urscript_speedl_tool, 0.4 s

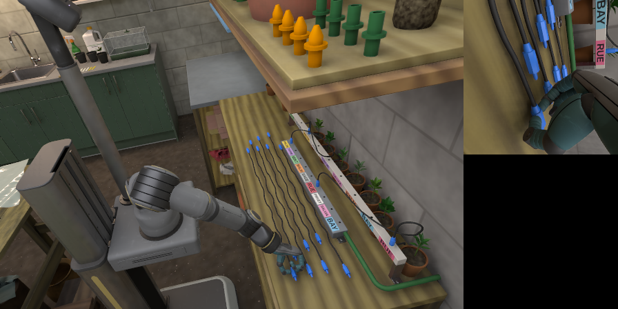R 82 810 453, 9 85 -52, 99 0 17, 4, tips 15 26 90, 15 48 91, 5 37 60. Base. Camera 814, -8 60 80, 99 13 0

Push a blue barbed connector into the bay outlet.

speedl(in_tool([-0.028, 0.023, -0.076, -0.11, 0.35, 0.39]), a=5)
rq_move(255)
set_thumb([-0.001, 0.007, 0.000])
set_index([0.000, -0.005, -0.001])
set_middle([0.000, 0.000, -0.010])
set_base([0.000, 0.000, 0.000])
